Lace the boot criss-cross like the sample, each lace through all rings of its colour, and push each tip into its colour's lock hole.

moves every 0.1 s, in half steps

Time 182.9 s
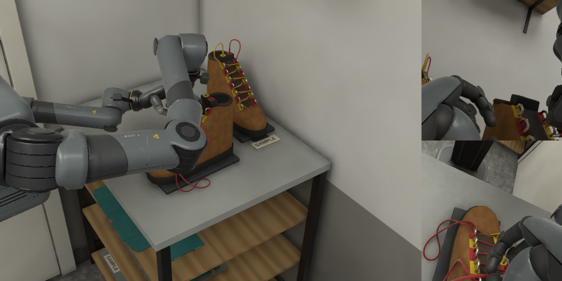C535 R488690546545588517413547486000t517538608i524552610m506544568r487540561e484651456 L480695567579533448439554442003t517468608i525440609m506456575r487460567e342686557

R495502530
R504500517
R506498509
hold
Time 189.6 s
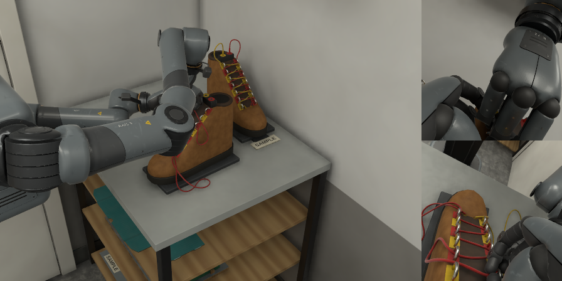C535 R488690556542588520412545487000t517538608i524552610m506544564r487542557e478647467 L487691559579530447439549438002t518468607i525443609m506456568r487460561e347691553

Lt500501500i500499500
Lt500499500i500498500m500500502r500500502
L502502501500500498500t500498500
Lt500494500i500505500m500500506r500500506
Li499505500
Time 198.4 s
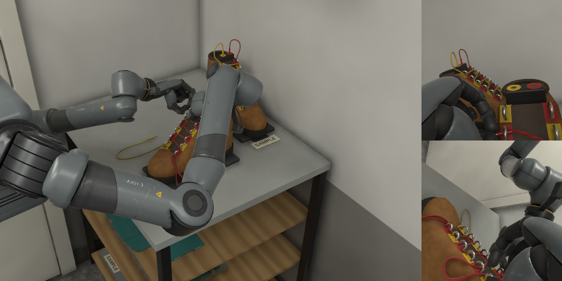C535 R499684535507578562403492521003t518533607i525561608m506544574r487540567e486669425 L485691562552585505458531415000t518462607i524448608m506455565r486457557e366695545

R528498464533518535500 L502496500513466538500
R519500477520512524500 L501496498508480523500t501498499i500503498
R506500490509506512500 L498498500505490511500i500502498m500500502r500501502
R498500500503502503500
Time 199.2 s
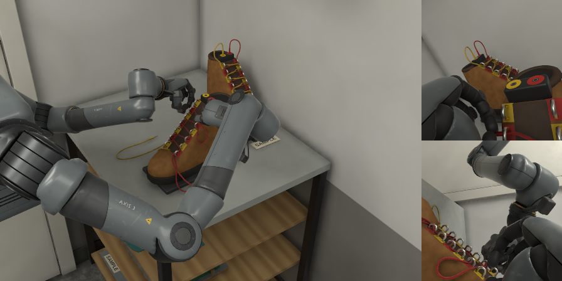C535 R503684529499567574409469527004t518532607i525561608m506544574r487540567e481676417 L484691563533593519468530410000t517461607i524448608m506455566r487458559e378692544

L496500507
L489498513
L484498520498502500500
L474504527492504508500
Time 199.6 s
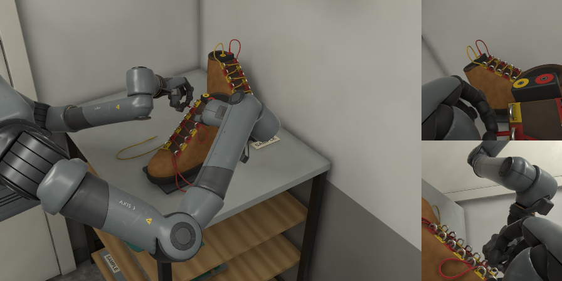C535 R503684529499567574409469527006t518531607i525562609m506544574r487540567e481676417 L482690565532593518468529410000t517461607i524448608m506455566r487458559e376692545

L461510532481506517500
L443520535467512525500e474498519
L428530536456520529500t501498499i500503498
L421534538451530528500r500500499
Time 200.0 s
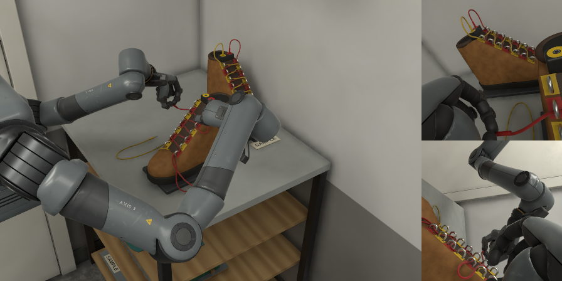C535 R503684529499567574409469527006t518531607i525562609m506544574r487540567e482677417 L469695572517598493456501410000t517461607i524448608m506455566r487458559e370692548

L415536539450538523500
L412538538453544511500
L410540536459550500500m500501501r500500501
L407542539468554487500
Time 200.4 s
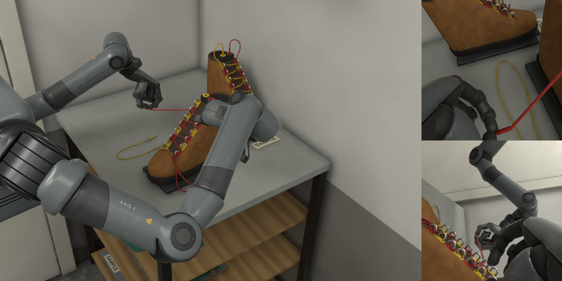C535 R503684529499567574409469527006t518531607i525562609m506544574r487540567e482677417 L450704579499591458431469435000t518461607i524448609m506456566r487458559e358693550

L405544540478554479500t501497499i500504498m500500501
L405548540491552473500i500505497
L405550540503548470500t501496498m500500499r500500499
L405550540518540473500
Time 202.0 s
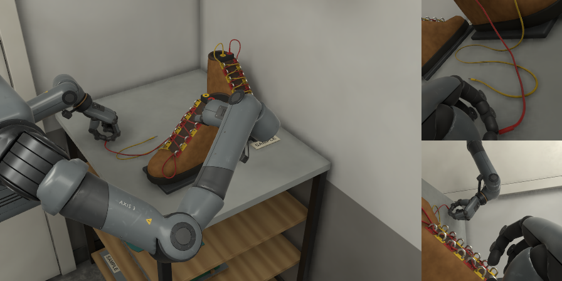C535 R503684529499567574409469527006t518531607i525562609m506544574r487540567e482677417 L418732576500600500401500484000t518462607i524448609m506455565r487458558e323700524

L529514458e515512478
L518514473
L509512485i500502498
L503508495t500499500i500501500
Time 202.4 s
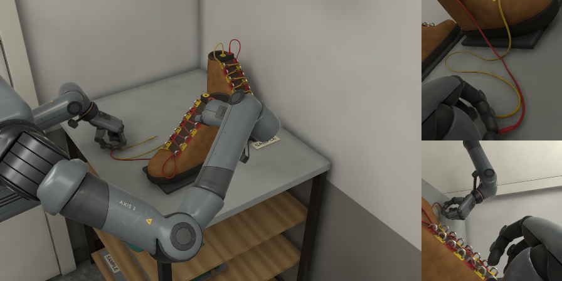C535 R503684529499567574409469527006t518531607i525562609m506544574r487540567e482677417 L423735570499600500401500484000t518462607i524448609m506456566r487458559e325702520

Lt500501500i500499500
Lt500502500
Lt500503500i500498500
Lt500507500i501492500m500500503r500501503
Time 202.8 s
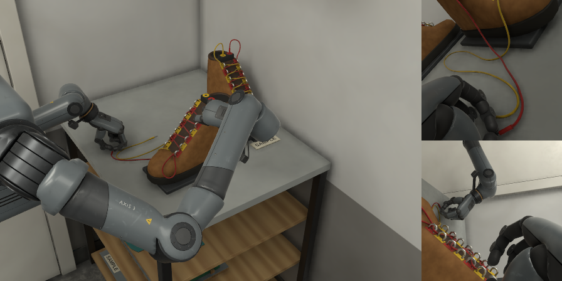C535 R503684529499567574409469527006t518531607i525562609m506544574r487540567e482677417 L423735569500600500401500484000t518463607i524447609m506456566r487458559e325702520

Lt500507500i501491500m500500506r500501505
Lt500504500m500500506r500501505
Lm500500505r500501504
Lr500501503
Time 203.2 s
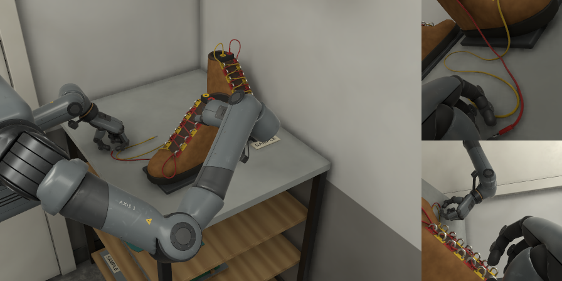C535 R503684529499567574409469527006t518531607i525562609m506544574r487540567e482677417 L423735570500600500401500484005t518469607i525438609m506456573r487459564e325702520

hold
L500498500
L500494500r500500501
L500482500
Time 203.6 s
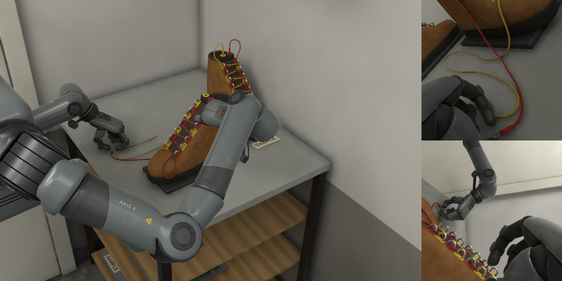C535 R503684529499567574409469527006t518531607i525562609m506544574r487540567e482677417 L423735570500600500401500484005t518469607i525438609m506456574r487460566e325702520

L502472500501498498500
L505470505506494492500
L511474512511488487500
L519484518520478479500
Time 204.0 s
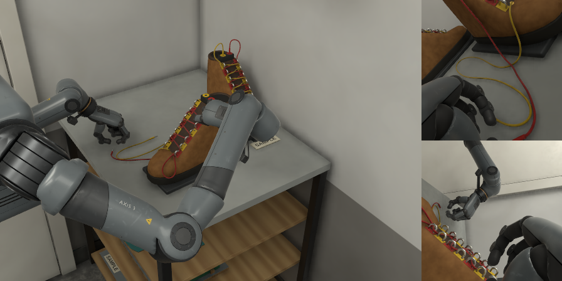C535 R503684529499567574409469527006t518531607i525562609m506544574r487540567e482677417 L425729571505600505402506479005t518469607i525438609m506456574r487460567e325702518

L524494523527470475500
L529498528531466474500
L532498531531464474500e527512434
L538498536532460478500e539510447
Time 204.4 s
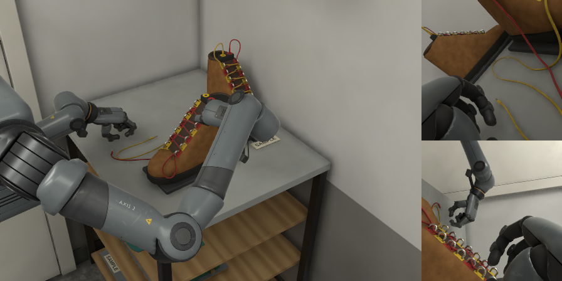C535 R503684529499567574409469527006t518531607i525562609m506544574r487540567e482677417 L431728578519594529414530460005t518469607i525438609m506456574r487460567e329705504

R497500503499498502500 L545498542533458484500e565514455
R479500507491496506500 L558496554531458499500e592516488
R456502515482496511500 L567492564524462515500e601514543
R426506526471494515500 L567484572512474534500e592504605
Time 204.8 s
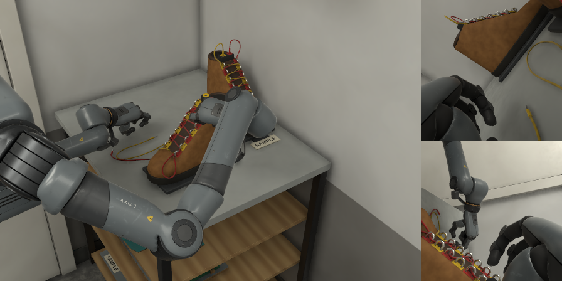C535 R498684530495572569410467527006t518531607i525562609m506544574r487540567e482676419 L442726590508585552429541444005t518469607i525438609m506456574r487460567e347708504

R402510538464492519500 L555482575500486549500e583484646
R393516551461494518500 L536476572487502555500e578466642
R393526559462496513500 L520472563472514554500e578456611
R398534564465502509500 L509468555461524542500
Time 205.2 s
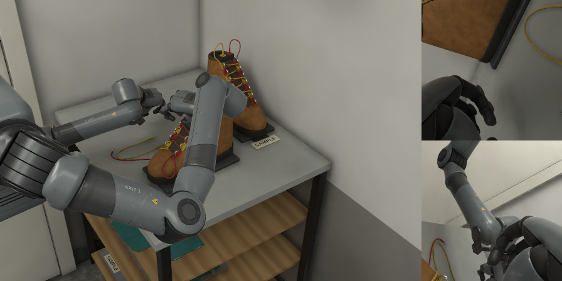C535 R475689540482587546413465533006t518531607i525562609m506544574r487540567e483674430 L450721606474586545419506441005t518469607i525438609m506456574r487460567e365702533

R405542566470506503500 L499464554455530525500
R405550568475510498500 L488462550451534504500
R405556566476512495500 L478460546451534483500
R403562557477514491500 L475464539456532470500
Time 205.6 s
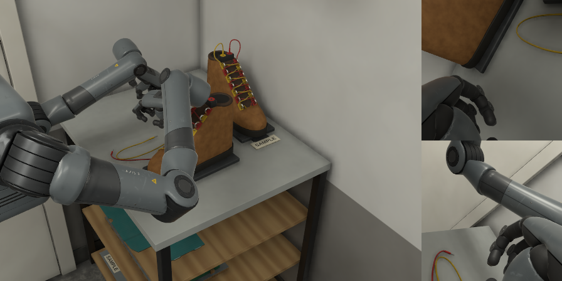C535 R457698553484594529415472544006t518531607i525562609m506544574r487540567e478673445 L448715615473594523409483462005t518469607i525438609m506456574r487460567e372693546

R402566545477514489500 L477470532462528464500
R401570534477512489500 L484480520474520471500
R402572530477510489500 L490486511485512481500
R413570523479508489500 L495496503492506492500
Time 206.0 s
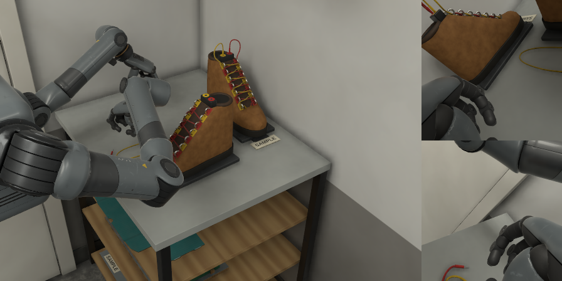C535 R433716562494599509418490557006t518531607i525562609m506544574r487540567e470675458 L445709620499600501401499483005t518469607i525438609m506456574r487460567e371689551

R430564517483506490500
R459556510490504494500 L502500500500500500500
R482546502
R494532499500500500500
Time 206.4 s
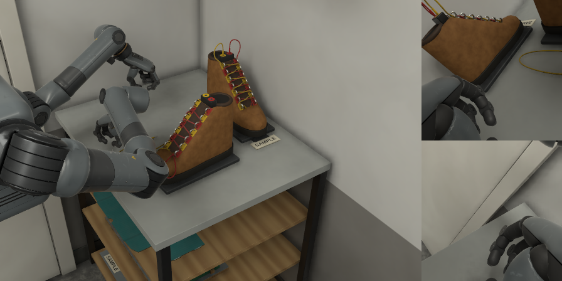C535 R423728564500600500420499560006t518531607i525562609m506544574r487540567e462676465 L445709621500600500401500484005t518469607i525438609m506456574r487460567e371689552

R500520500
R500508500
hold
hold
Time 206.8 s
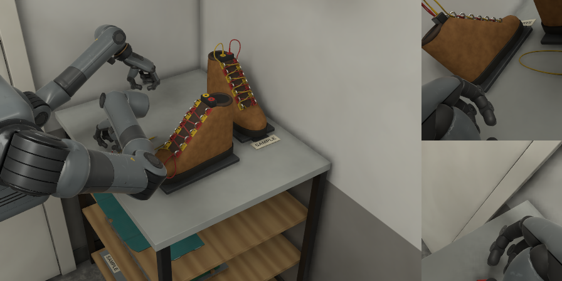C535 R423731564500600500420499560006t518531607i525562609m506544574r487540567e461677465 L445709620500600500401500484005t518469607i525438609m506456574r487460567e371689552

hold
R501506498500498500500
R501520496500492498500
R501524496500490498500
R500520498
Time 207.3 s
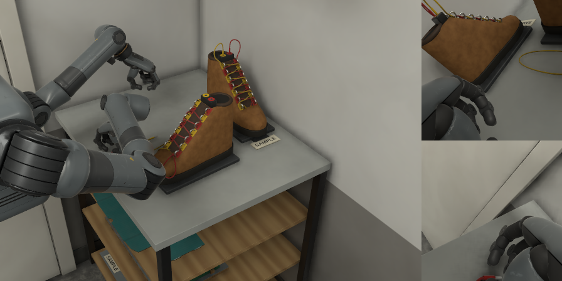C535 R423734564500600500417500556006t518531607i525562609m506544574r487540567e460677465 L445709620500600500401500484005t518469607i525438609m506456574r487460567e371689552

R502514500
hold
R500502500
hold
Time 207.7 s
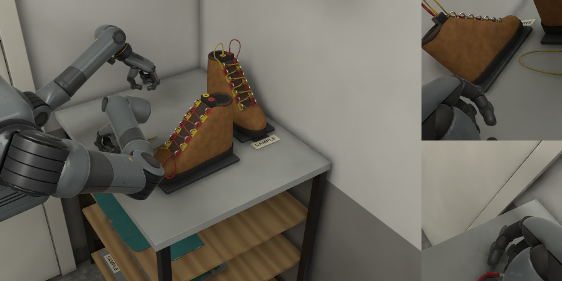C535 R423736564500600500417500556006t518531607i525562609m506544574r487540567e459677465 L445709620500600500401500484005t518469607i525438609m506456574r487460567e371689552

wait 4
Rt500500501
R500502500
Rt499500501
hold
Rt499499500
hold
Rt500499500
hold
R500502498499502502500
Rt500504500i499496500
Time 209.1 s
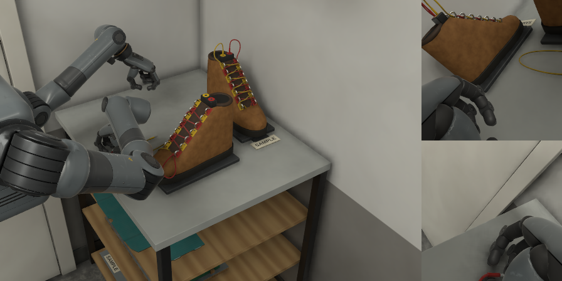C535 R423736564500600500417500556006t517530607i525562609m506544574r487540567e459677465 L445709620500600500401500484005t518469607i525438609m506456574r487460567e371689552

R501502498
Rt501504500i500496500
Rt500503500i499495500
hold
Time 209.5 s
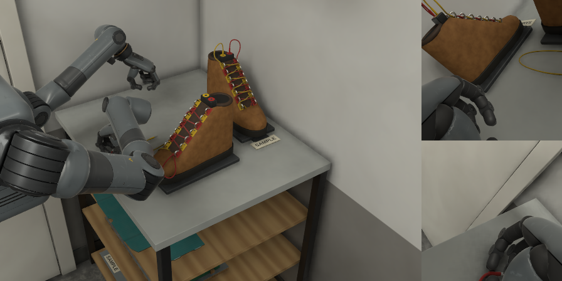C535 R423736563500600499417500556000t517535607i525556609m506544574r487540567e459678465 L445709620500600500401500484005t518469607i525438609m506456574r487460567e371689552

Rt500503500i499495500
Rt500503500i499495500
Rt500503500i499495500
Rt500504500i499495499
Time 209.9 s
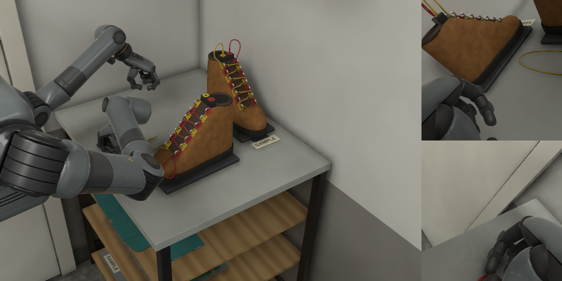C535 R423736563500600499417500556000t517537607i524552610m506544574r487540567e459678465 L445709620500600500401500484005t518469607i525438609m506456574r487460567e371689552

Rt501501499i500498498
Rt501505498i499495497m500500498r500501498
Rt502507497i500493495m500500497r500500497
Rm500500497r500500497
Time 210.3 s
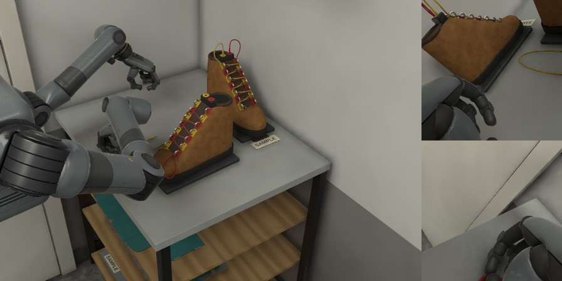C535 R423736563500600499417500556000t517537607i524551609m506544572r487540565e459678465 L445709620500600500401500484005t518469607i525438609m506456574r487460567e371689552

Rm500500497r500500497
Rm500500497r500500497
R498500500m500500497r500500497
hold
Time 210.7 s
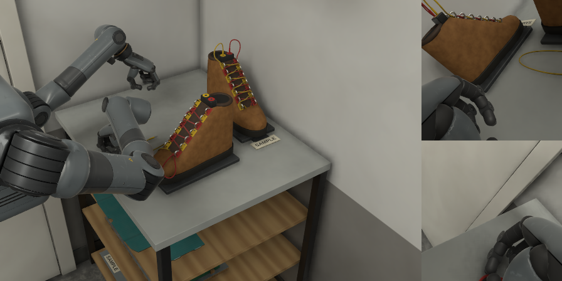C535 R423736563500600499417500556000t517537607i524551609m506544568r487540561e459678465 L445709620500600500401500484005t518469607i525438609m506456574r487460567e371689552

Rm500500497r500500497
R500500500
Rt501502499i500499498m500500501r500500501
Rt501496500i501507499m500500506r500500506
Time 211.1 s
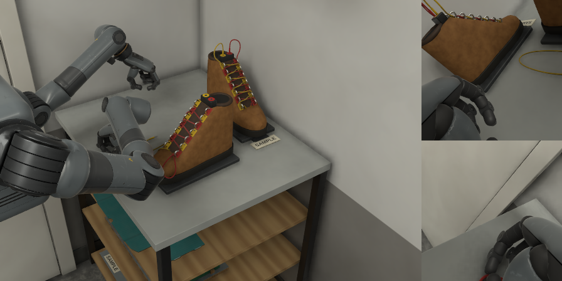C535 R423736563500600499417500556000t517537607i524552609m506544568r487540560e459678465 L445709620500600500401500484005t518469607i525438609m506456574r487460567e371689552

Rt500493501i501511500m500500506r500499506
Rt500492501i501510500m500500506r500500506
Rt500494501
Rt500495501i500501500
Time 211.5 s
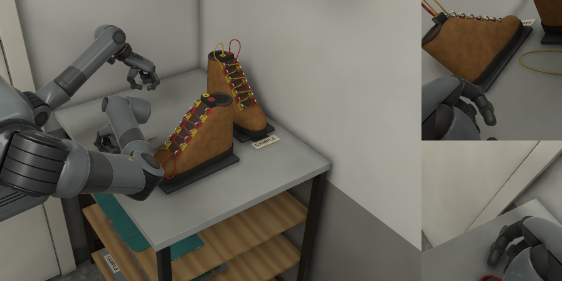C535 R423736563500600499417500556007t517530607i525563609m506544575r487540567e459678465 L445709620500600500401500484005t518469607i525438609m506456574r487460567e371689552

hold
hold
R502498500
R502496500t500499500
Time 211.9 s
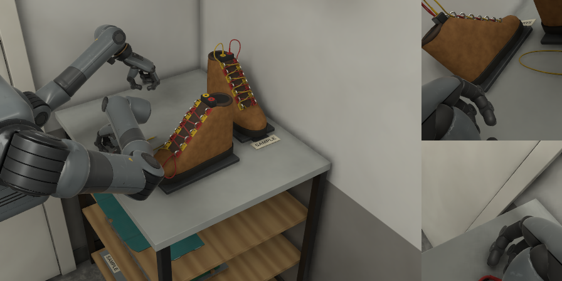C535 R423736563500600499417500556008t517528608i525562609m506544575r487540567e460677465 L445709620500600500401500484005t518469607i525438609m506456574r487460567e371689552

hold
Rt500501500
Rt500502500
hold
R500500500500506500500
R502498500500520500500t500501500
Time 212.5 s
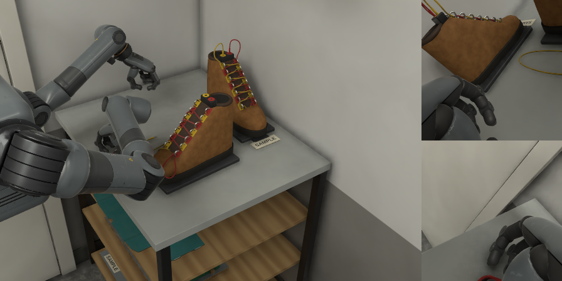C535 R423736563500600499418500558007t517530608i525562609m506544575r487540567e460678465 L445709620500600500401500484005t518469607i525438609m506456574r487460567e371689552

R504498501500532498500
R504498501501536498500
R502498501502530500500
R500502500500516500500
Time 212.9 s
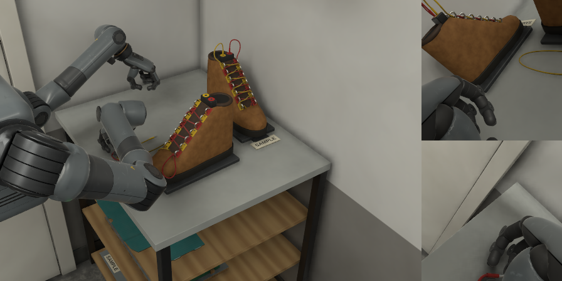C535 R424735564500600500435500576006t517530608i525562609m506544575r487540567e461681460 L445709620500600500401500484005t518469607i525438609m506456574r487460567e371689552

hold
R500502500
R500502500
R500504500
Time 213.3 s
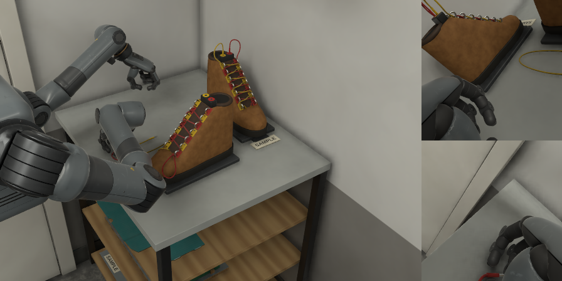C535 R424736564500600500436500577006t517530608i525562609m506544575r487540567e461682460 L445709620500600500401500484005t518469607i525438609m506456574r487460567e371689552

hold
hold
hold
hold
hold
R500502498
hold
R500502500
hold
Rt501500500
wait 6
R500502500
hold
